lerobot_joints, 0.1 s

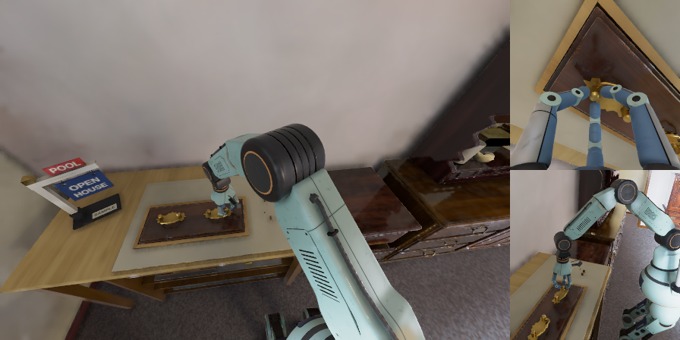R joints -31 41 88 -6 44 -65, 464 287 64, -1 0 -100, -17 99 0, 21, tips 0 -18 146, 16 9 147, -16 9 146. Torso joints 273. Base. Camera 53 202 724, 69 -7 -72, -10 -99 0
{"j1.pos": -30.6, "j2.pos": 41.3, "j3.pos": 88.2, "j4.pos": -5.9, "j5.pos": 44.2, "j6.pos": -65.3, "grip.pos": 14, "thumb_x.pos": 0.0, "thumb_y.pos": -17.9, "thumb_z.pos": 146.5, "index_x.pos": 15.9, "index_y.pos": 9.2, "index_z.pos": 147.0, "middle_x.pos": -15.9, "middle_y.pos": 9.4, "middle_z.pos": 146.4, "t1.pos": 273.0, "forward.pos": 0.0, "left.pos": 0.0, "turn_left.pos": 0.0}

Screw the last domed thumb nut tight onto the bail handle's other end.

{"j1.pos": -30.6, "j2.pos": 41.3, "j3.pos": 88.3, "j4.pos": -6.2, "j5.pos": 44.1, "j6.pos": -92.0, "grip.pos": 14, "thumb_x.pos": 0.0, "thumb_y.pos": -18.1, "thumb_z.pos": 146.5, "index_x.pos": 15.9, "index_y.pos": 8.7, "index_z.pos": 147.0, "middle_x.pos": -15.9, "middle_y.pos": 9.1, "middle_z.pos": 146.4, "t1.pos": 273.1, "forward.pos": -0.1, "left.pos": -0.1, "turn_left.pos": 0.0}
